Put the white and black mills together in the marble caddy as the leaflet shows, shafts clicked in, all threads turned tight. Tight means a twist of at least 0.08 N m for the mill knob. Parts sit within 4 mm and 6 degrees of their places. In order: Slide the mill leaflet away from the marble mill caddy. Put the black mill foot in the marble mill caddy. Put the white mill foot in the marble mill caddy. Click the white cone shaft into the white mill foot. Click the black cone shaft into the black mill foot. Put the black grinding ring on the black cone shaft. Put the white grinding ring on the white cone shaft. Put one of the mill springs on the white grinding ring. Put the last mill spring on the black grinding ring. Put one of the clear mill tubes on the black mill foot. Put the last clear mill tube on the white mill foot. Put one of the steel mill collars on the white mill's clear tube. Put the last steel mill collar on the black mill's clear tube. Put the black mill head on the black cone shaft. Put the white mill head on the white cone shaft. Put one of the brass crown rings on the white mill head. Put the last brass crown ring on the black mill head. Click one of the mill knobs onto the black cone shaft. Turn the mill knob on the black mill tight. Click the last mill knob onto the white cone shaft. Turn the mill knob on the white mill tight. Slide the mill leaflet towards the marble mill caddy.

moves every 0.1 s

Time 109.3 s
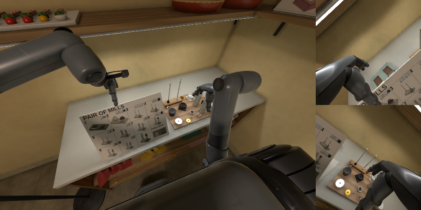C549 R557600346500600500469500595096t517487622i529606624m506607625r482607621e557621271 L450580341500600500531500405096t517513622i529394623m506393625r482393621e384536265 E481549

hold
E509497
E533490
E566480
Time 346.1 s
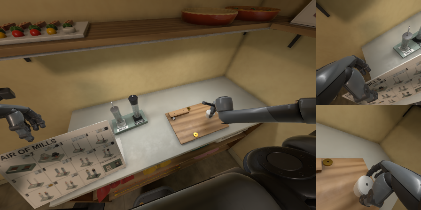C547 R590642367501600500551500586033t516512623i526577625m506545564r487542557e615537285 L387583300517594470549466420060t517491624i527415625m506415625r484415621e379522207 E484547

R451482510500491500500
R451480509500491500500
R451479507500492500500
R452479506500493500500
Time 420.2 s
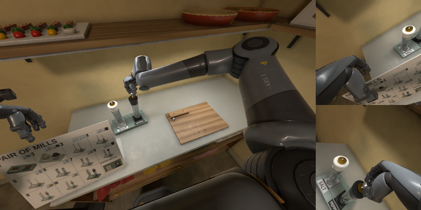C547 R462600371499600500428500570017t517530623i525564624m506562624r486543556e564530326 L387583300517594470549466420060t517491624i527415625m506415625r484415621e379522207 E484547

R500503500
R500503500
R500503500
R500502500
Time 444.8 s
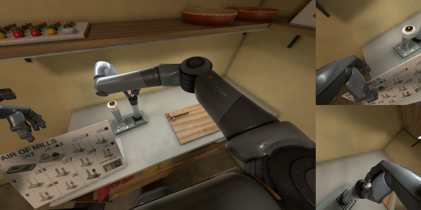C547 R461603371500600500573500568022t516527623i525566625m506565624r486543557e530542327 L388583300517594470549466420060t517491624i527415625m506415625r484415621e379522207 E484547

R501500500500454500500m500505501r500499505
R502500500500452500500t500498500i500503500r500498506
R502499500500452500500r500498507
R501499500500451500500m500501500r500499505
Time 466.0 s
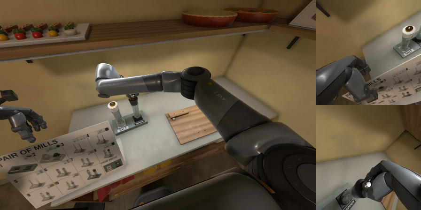C547 R461605371500600499570500572018t516529624i525564625m506563624r486543557e530551327 L387584300517594470549466420060t517491624i527415625m506415625r484415621e379522207 E484547

R500500500500503500500t500501500i500500501m500499500e498490499
R500500500500503500500t500499500i500501500m500501500e496493500
R500500500500500501500t500499500i500502500m500502500e501494501
R500500501500481500500t500498500i500502500m500503500e518492505
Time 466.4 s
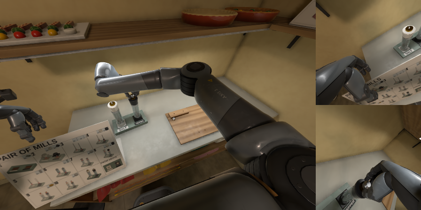C547 R461604371500600500572500570021t516527624i525566626m506564624r486543557e530546327 L388584300517594470549466420060t517491624i527415625m506415625r484415621e379522207 E484547

R500499501500461500500t501498500i500503500m500503500
R502500500500452500500t501495499i501506499m500506500r500499504
R502500500500451500500t501496499i500504499r500498506
R501499500500450500500t500498500m500503500r500498507
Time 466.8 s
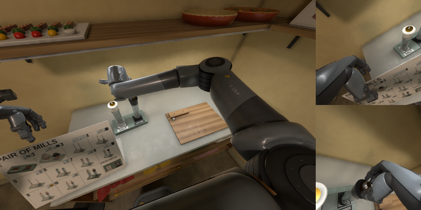C547 R461604371501600499514501599031t517523624i526571625m506570624r487541560e546544330 L387584300517594470549466420060t517491624i527415625m506415625r484415621e379522207 E484547

R500500500500450500500r500499505
R500500501500450500500r500500504
R500500501500451501500e531495495
R501499501500453501500i500499500
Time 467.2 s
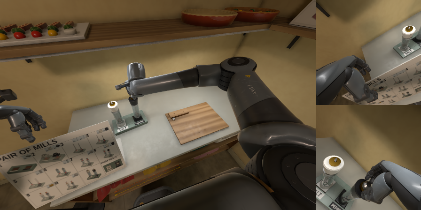C547 R461605371501600500442501582032t517523624i526571625m506570624r487541566e562542328 L387584300517594470549466420060t517491624i527415625m506415625r484415621e379522207 E484547

R501498501500456501500
R500499501500458500500
R499499501500461500500
R499499501500465500500t500505500i500495500m500497500
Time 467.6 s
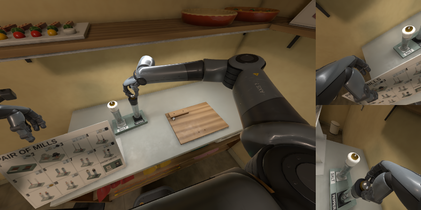C547 R461604371501600500405501531031t517523624i526570625m506570624r487541566e564541328 L387583300517594470550466420060t517491624i527415625m506415625r484415621e379522207 E484547

R500500500500476501500t500507500i499494500m500491500
R500500499500487501500i499494499m500493500
Rt500501500i499494500m500495500
Rt501504499i500497500m500499500
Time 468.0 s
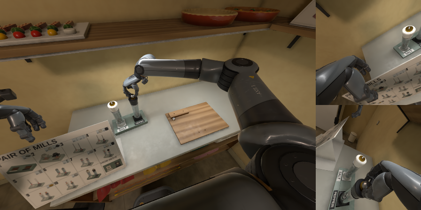C547 R461604371500600500400500507020t516527624i525565625m506563625r487541566e563544328 L387583300517594470550466420060t517491624i527415625m506415625r484415621e379522207 E484547

Rt501510497i500495498m500498498r500500499
Rt502515495i499493497m500495497r500500497
Rt502515495i499492497
R500499500500503500500t502514496r500500497
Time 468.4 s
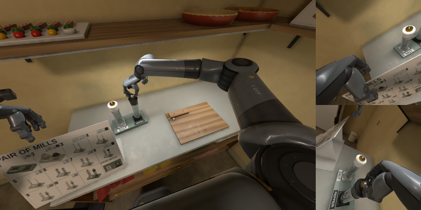C547 R461604371500600500400500507017t516530623i525565625m506562623r487541564e563544328 L387583300517594470549466420060t517491624i527415625m506415625r484415621e379522207 E484547

R500499500500516499500i499491498r500500497
R500499500500529499500
R500499499500534501500m500496499r500500497
R500499499500531501500e505492498
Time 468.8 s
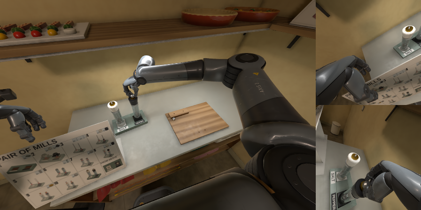C547 R461604371501600500407501536017t515530623i525565625m506562623r487541561e565540328 L387583300517594470549466420060t517491624i527415625m506415625r484415621e379522207 E484547

R500499500500518501500r500501497
hold
R500499501500502500500
R500499500500501500500t505513497m500495498r500501499
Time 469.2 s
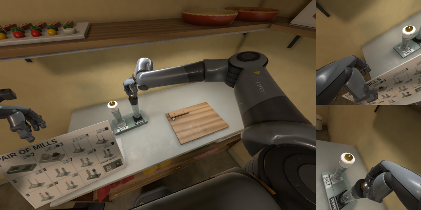C547 R461604371500600500417500556017t515530623i525564625m506563624r487542558e565539327 L388583300517594470549466420060t517491624i527415625m506415625r484415621e379522207 E484547

hold
hold
R501500500500502500500
R501500500500509500500
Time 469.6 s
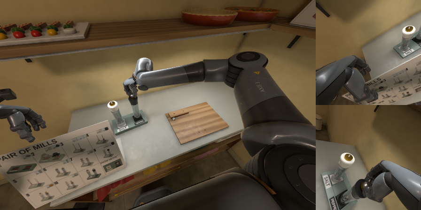C547 R461604371500600500418500557017t516530623i525564625m506562624r486542557e565539327 L387583300517594470549466420060t517491624i527415625m506415625r484415621e379522207 E484547

R500500500500515500500
R500500499500511500500
hold
R500499501500501500500
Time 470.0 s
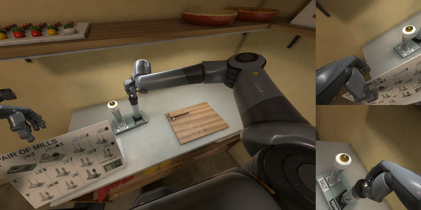C547 R461604371500600500427500568017t516530623i525564625m506563624r486543557e565540328 L388583300517594470549466420060t517491624i527415625m506415625r484415621e379522207 E484547

hold
hold
R501499500t503510497i499494498m500496498
Rt501503499i500498499m500499499
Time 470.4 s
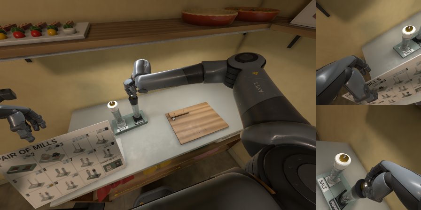C547 R461604371500600500427500568017t516530623i525564625m506563624r486543557e565540328 L387583300517594470549466420060t517491624i527415625m506415625r484415621e379522207 E484547

Rt500499500i500501500m500501500
R500498500t500499500i500501500m500501500
Rt500499500i500502500m500502500
Rt500498500i500502500m500503500
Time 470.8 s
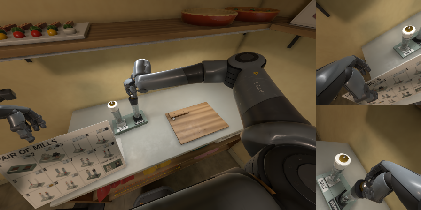C547 R461603371500600500427500568021t515527623i525566625m506564624r486543557e565540328 L387583300517594470549466420060t517491624i527415625m506415625r484415621e379522207 E484547

Rt500495500i501506500m500506500r500499501
Rt501492500i501507500m500507501r500499505
Rt501494500r500498506
Rt501498500i500502500r500499506
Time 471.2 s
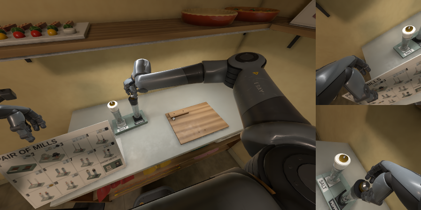C547 R461603371500600500427500568035t516520623i526573625m506571625r487541561e565540328 L387583300517594470549466420060t517491624i527415625m506415625r484415621e379522207 E484547

R500500499m500501500r500499505
R497495496
R495489493e496491500
R497485489
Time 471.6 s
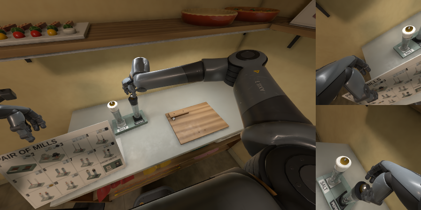C547 R460600369500600500427500568036t516521623i526573625m506572625r487540566e564538327 L387583300517594470550466420060t517491624i527415625m506415625r484415621e379522207 E484547

R504484487500498500500
R519488492500493500500
R533495499500488500500t500499500i500501500m500502500
R540505505499484500500
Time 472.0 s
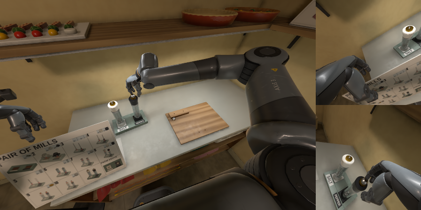C547 R469597366500600500419500558037t516520623i526573625m506573625r487540566e573535325 L388583300518594470549466420060t517491624i527415625m506415625r484415621e379522207 E484547

R541513509499483500500
R538518511500482500500
R535522511500482499500
R534525510500482499500
